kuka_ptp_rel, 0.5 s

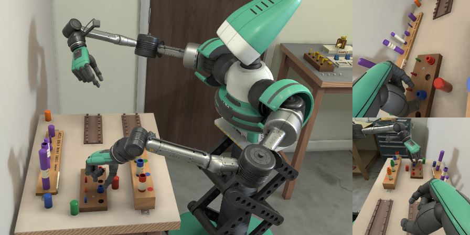R joints 97 49 -65 57 127 -102 -26, 530 -270 186, -48 31 -82, 53 85 0, 21, tips 15 22 124, 15 72 126, 7 43 74, -10 40 66, -22 39 60. L joints 87 36 -70 73 89 -60 -33, 657 116 51, 18 3 -98, -46 88 -6, 13, tips 14 -27 124, 15 -67 125, 6 -43 74, -10 -40 66, -21 -39 60. Torso joints 220. Base. Camera 956 1001 843, -45 -73 -51, -88 47 9

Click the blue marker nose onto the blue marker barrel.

R: GRIP(20.6)
L: PTP_REL {A1 -1.62, A2 0.21, A3 -0.16, A4 0.33, A5 -0.63, A6 1.41, A7 -0.33}
L: GRIP(10.0)
L: SET_thumb({thumb_x 1.0, thumb_y -2.3, thumb_z 0.4})
L: SET_index({index_x 1.0, index_y -0.1, index_z 0.1})
